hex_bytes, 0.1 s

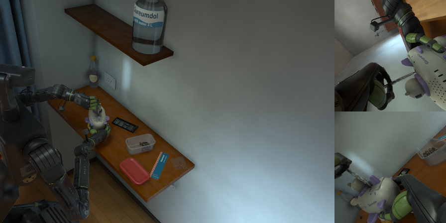R -227 1191 1292, -30 11 95, 96 3 29, 73, tips 16 3 125, 21 92 126, 4 90 125, -12 85 121, -28 104 102. L -221 1044 1310, 84 19 51, -52 3 85, 0, tips 16 -39 106, 19 -55 108, 7 -45 62, -10 -44 55, -22 -42 51. Base. Camera 1271, 9 62 78, 99 -14 0

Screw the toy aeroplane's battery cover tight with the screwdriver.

80080080080080080065C8008008008008008008008008008008008008008008007FB8018008AA7FC816FFF800800800800800800800800800800800800800800800800800800
